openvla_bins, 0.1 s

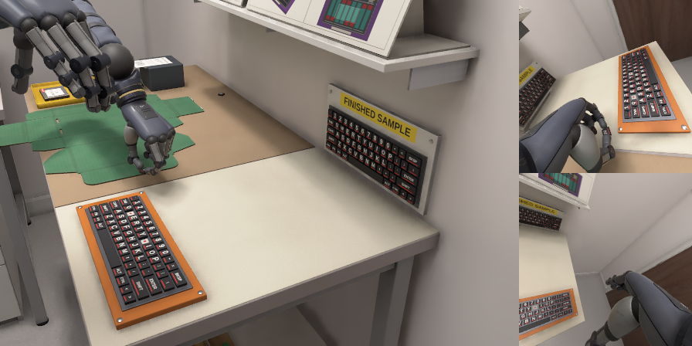R -219 -93 535, 0 88 47, 95 15 -29, 96, tips 15 -12 123, 21 106 124, 4 106 125, -13 107 122, -28 104 102. L -220 1 936, -8 92 37, -81 -28 52, 4, tips 18 -33 106, 19 -59 108, 6 -44 65, -10 -41 58, -22 -42 52. Base. Camera 485, 0 -88 -47

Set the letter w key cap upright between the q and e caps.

128 128 128 128 128 128 255 128 128 128 128 128 128 128 128 128 128 128 128 128 128 128 126 141 111 129 151 140 1 128 128 128 128 128 128 128 128 128 128 128 128 128 128 128 128 128 128
